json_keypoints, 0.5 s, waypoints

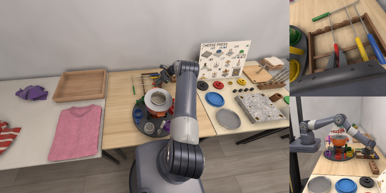R 667 -38 24, 0 65 -76, 100 0 0, 12. Base. Head -7 54. Camera 14 144 765, 58 -7 -81, -12 -99 0
{"arm": {"points": [666.8, -115.6, 115.0, 651.1, -37.9, 23.5, 682.8, -37.9, 23.6]}, "base": [0.0, 0.0, 0.000], "head": [-0.120, 0.950]}

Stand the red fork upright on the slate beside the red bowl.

{"arm": {"points": [655.0, -102.2, 184.3, 644.0, -43.9, 79.5, 663.9, -45.3, 78.6]}}
